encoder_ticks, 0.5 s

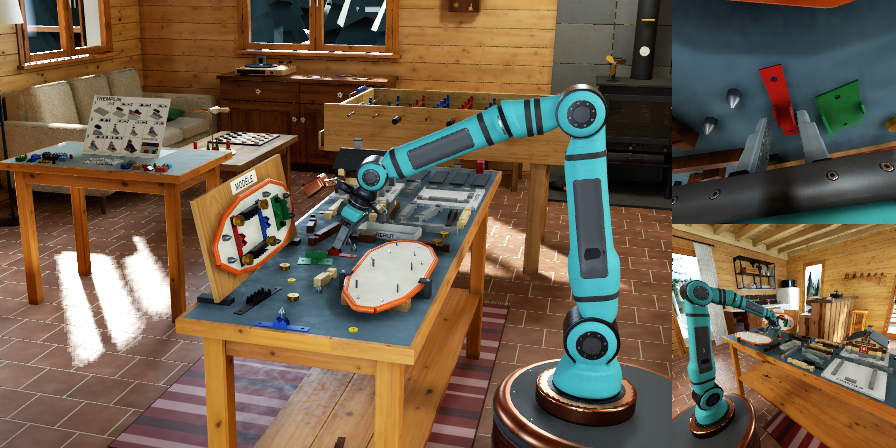R joints 21 3 112 -3 40 7, 699 -251 39, 38 -18 -91, 44 90 0, 30. Base. Camera 965 1904 735, -11 -95 -28, -99 12 0
2285,2077,3323,2013,2506,2130,30,0,0,2048

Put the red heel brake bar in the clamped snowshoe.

2286,2096,3329,2012,2481,2131,30,0,0,2048
